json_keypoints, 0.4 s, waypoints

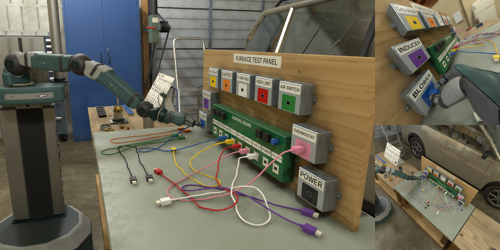R 504 752 59, -9 94 -32, 100 9 -2, 6, tips 15 36 123, 15 68 126, 7 45 62. Base. Camera 1814 284 395, -92 30 -24, 31 95 0
{"arm": {"points": [515.3, 638.4, 96.8, 491.2, 750.4, 59.0, 516.9, 752.8, 58.5], "thumb": [14.7, 35.8, 123.3], "index": [14.8, 68.0, 125.6], "middle": [6.7, 45.1, 62.3]}, "base": [0.0, 0.0, 0.000]}

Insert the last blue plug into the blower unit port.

{"arm": {"points": [501.9, 606.6, 124.8, 472.0, 718.3, 87.1, 511.3, 721.5, 86.3], "thumb": [14.7, 24.1, 123.8], "index": [14.8, 70.7, 125.7], "middle": [6.2, 43.8, 71.7]}}
